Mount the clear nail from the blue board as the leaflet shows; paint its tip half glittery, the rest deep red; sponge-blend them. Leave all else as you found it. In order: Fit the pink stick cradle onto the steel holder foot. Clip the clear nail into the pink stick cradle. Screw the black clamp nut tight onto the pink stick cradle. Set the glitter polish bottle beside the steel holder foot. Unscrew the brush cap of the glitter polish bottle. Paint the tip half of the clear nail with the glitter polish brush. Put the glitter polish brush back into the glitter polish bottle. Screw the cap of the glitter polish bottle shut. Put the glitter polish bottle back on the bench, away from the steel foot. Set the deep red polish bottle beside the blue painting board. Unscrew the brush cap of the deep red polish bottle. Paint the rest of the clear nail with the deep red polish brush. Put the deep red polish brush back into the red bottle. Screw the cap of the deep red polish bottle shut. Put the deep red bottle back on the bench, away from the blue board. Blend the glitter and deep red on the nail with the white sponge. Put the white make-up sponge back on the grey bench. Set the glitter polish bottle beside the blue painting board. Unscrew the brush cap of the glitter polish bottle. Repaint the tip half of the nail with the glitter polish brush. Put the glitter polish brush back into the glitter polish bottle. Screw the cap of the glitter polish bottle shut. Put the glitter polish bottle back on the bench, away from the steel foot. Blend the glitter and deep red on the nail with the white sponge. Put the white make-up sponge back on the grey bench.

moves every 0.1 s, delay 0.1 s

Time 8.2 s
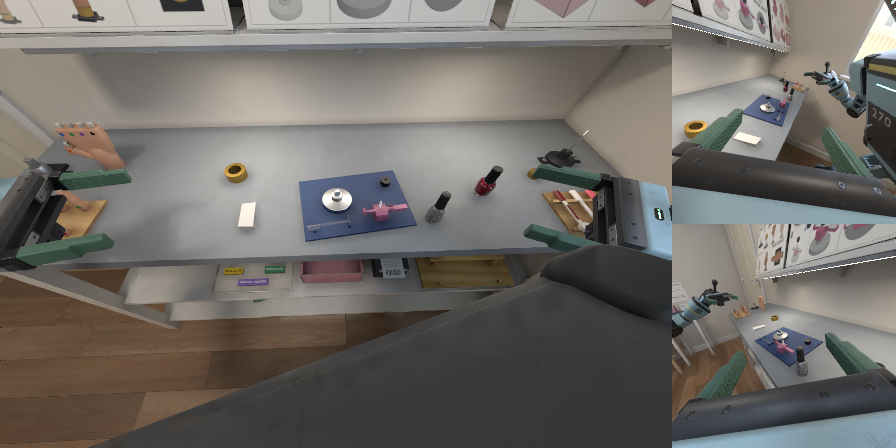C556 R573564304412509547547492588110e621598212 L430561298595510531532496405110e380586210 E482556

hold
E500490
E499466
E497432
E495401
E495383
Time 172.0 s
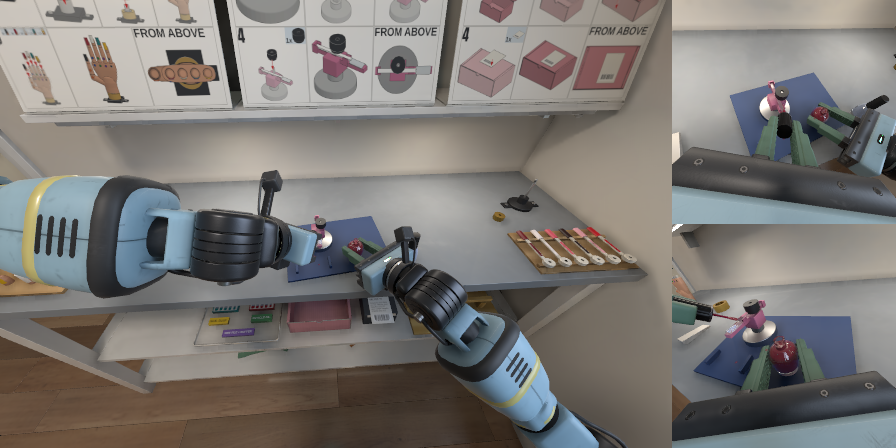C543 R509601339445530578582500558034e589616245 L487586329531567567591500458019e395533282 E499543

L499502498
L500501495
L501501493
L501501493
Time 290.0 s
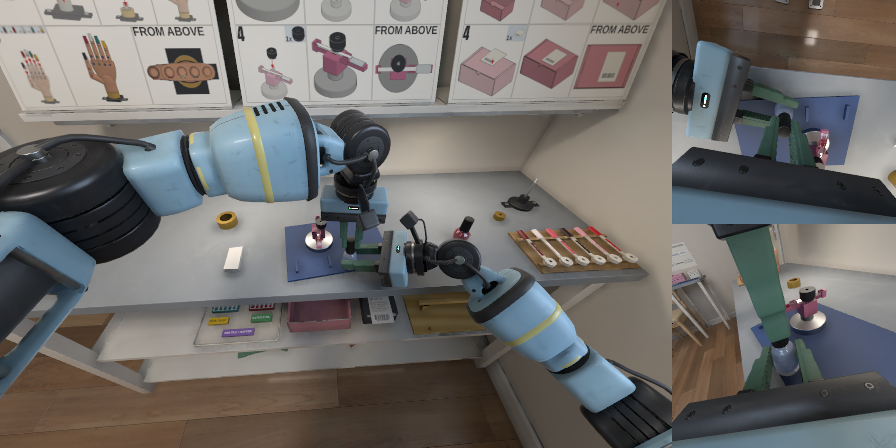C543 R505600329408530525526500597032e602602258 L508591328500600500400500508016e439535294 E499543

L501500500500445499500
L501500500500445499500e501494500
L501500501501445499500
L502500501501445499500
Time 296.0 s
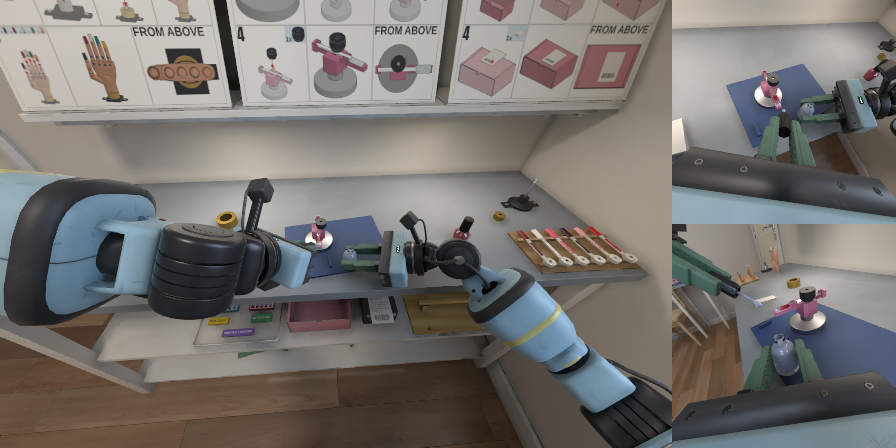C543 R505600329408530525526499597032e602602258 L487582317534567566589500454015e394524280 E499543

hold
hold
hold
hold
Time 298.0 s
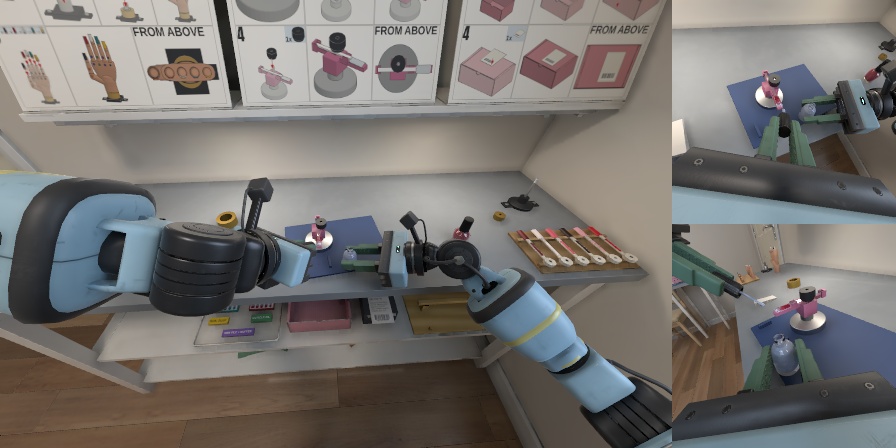C543 R505600329408530525526499597032e602602258 L486583319534567566589500454015e393525280 E499543

L493505513e496504498
L497505510e499503500
L500505507
L502505504
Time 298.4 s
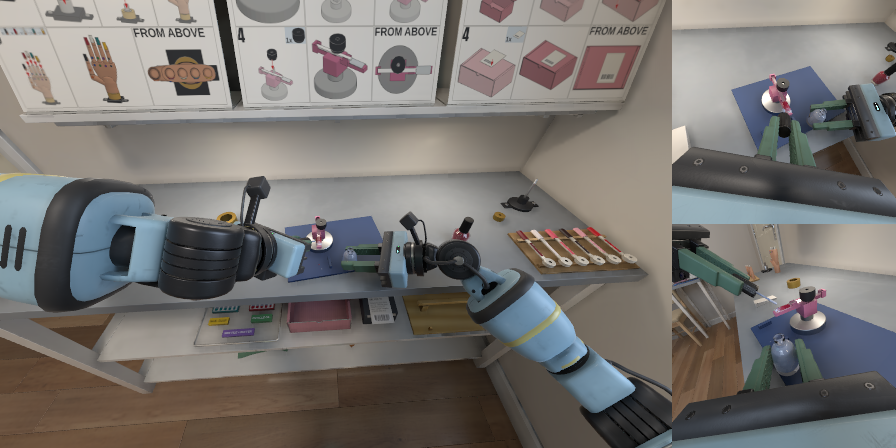C543 R505600330408530525526499597032e602603258 L484585323534567566589500454015e392526279 E499543

L503503501
L502502497
L502501495
L501501494
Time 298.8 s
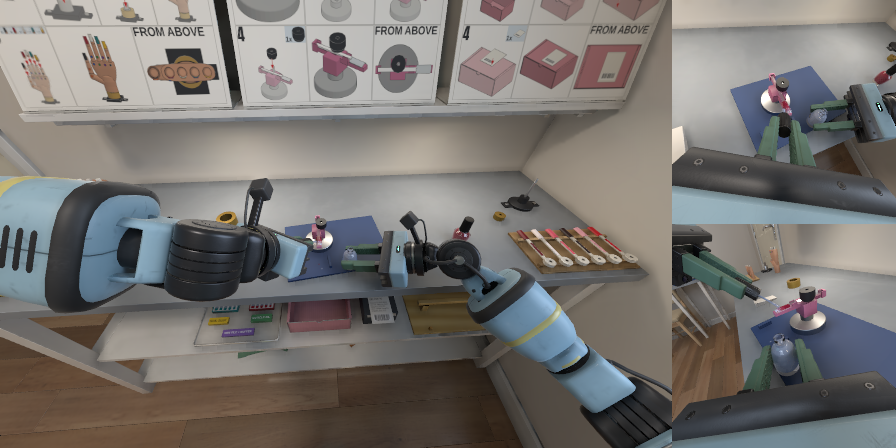C543 R505600329408530525526499597032e602602258 L485586323534567566589501454015e393527280 E499543

L501500494
L500498497
L499496502
L500497507
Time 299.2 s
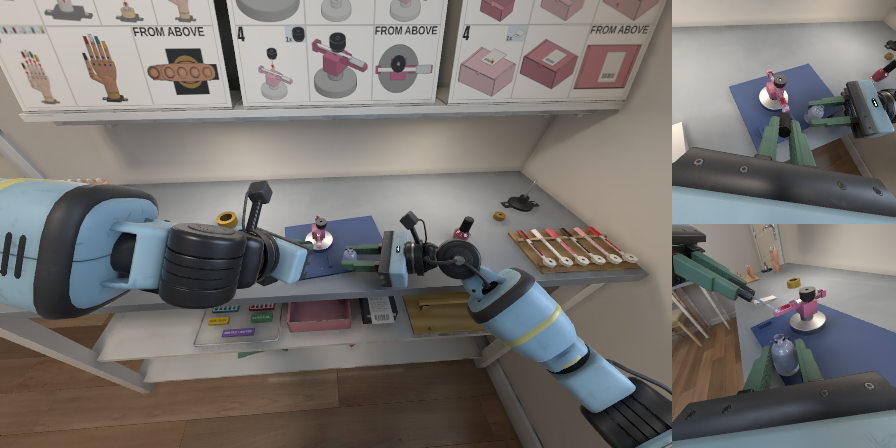C543 R505600329408530525526499597032e602602258 L485585321534567566589500454015e392527279 E499543

L502500509
L502502506
L501503502
L501502498e503499501
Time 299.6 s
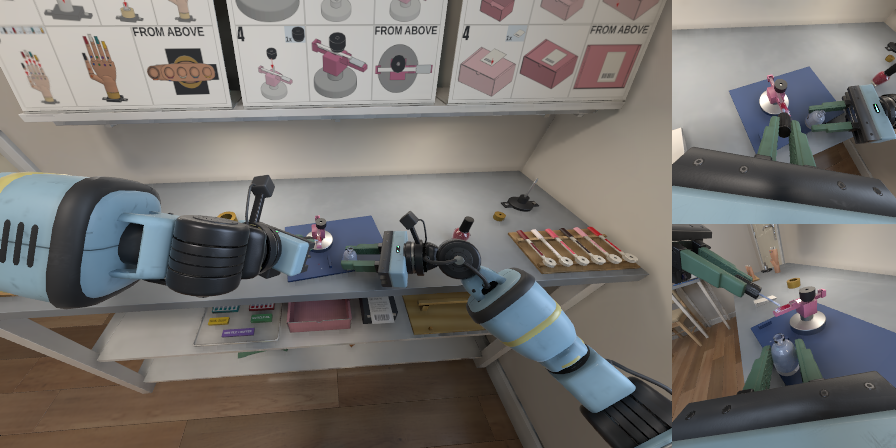C543 R505600329408530525526499597032e602602258 L485585324534567566589500454015e393527280 E499543

L501501495e500498500
L501501493e501499500
L501501494e500499500
L501498498e502498500
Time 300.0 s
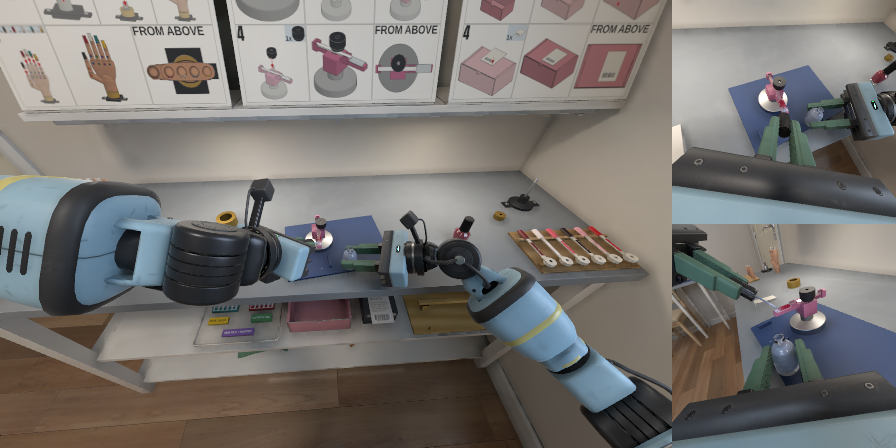C543 R505600329408530525526499597032e602602258 L486585322534567566589500454015e393527280 E499543

L501496503e502498500
L501497507e501498500
L502501509e501499501
L501503506
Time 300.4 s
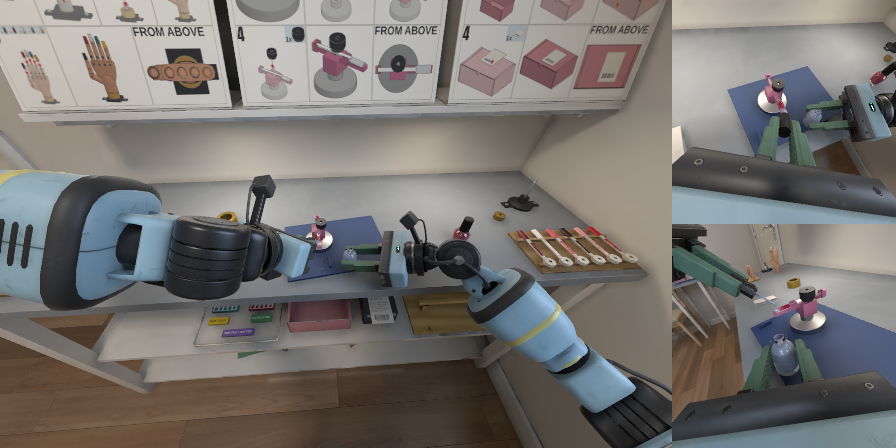C543 R505600329408530525526499597032e602602258 L486585323534567566589500454015e394526280 E499543

L500503502
L500502498
L500502495
L500501493
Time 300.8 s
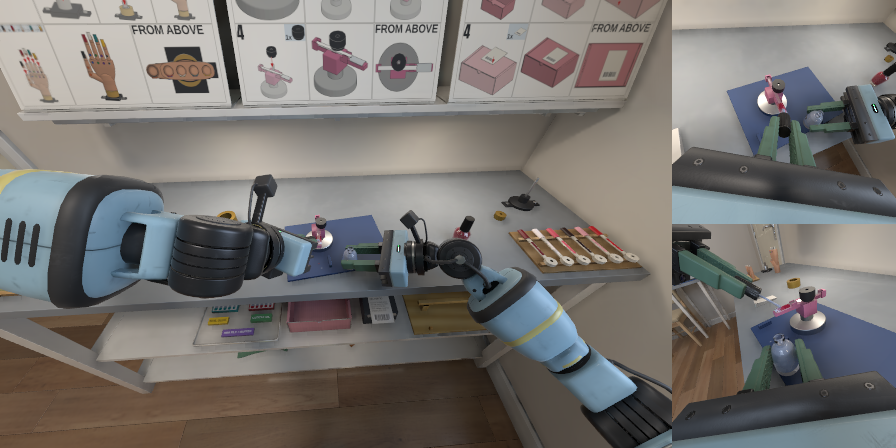C543 R505599329408530525526499597032e603602258 L486585323534567566589500454015e394526280 E499543

L501501494
L502499498
L504497503
L503499507
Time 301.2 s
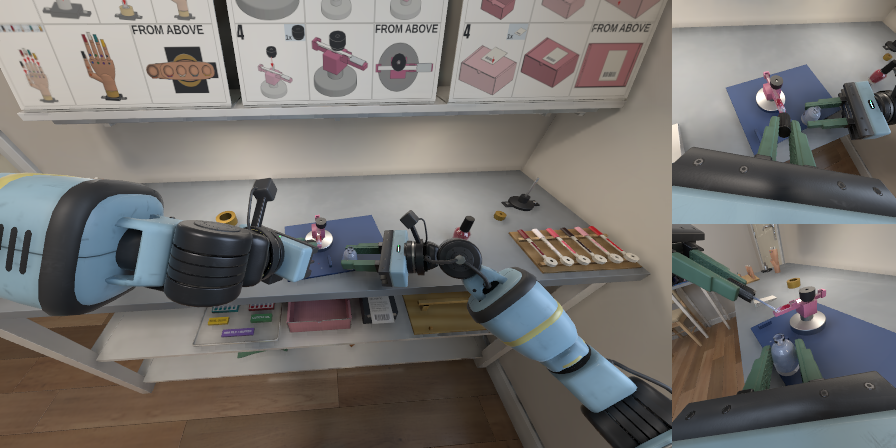C543 R505599329408530525526499597032e603602258 L487585321534567566589500454015e394526280 E499543

L501502509
L499504506
L498503502
L498502498
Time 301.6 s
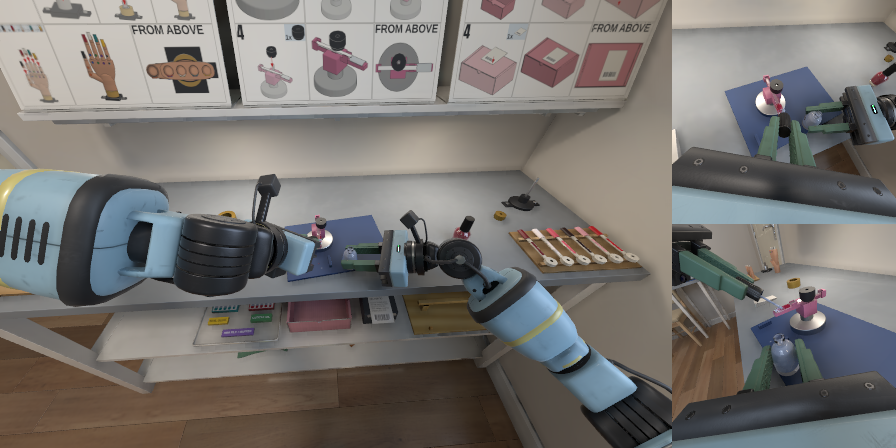C543 R505599329408530525526499597032e603602258 L487585324534567566589500454015e395526281 E499543

L499502495500499500500e500498500
L500502493
L501501493
L501497495
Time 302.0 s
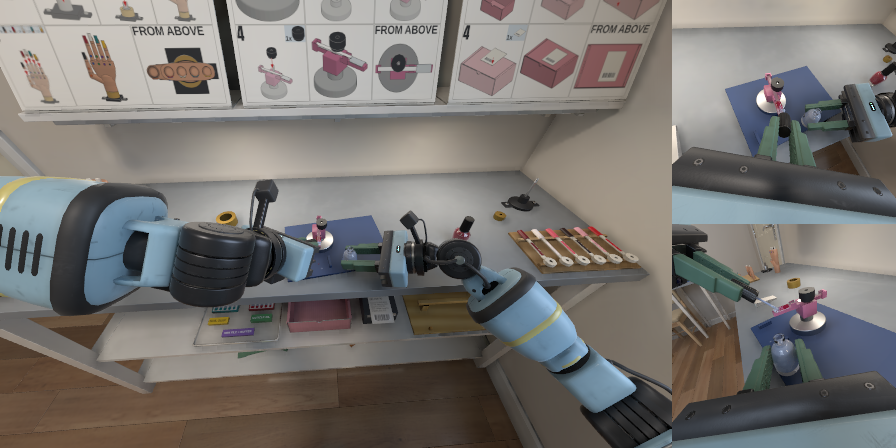C543 R505600329408530525526499597032e602602258 L487586322534566567589500454015e395527281 E499543

L503494496498500501500
L507492500493500504500
L511491504487500507500
L515490508481500509500e528484509
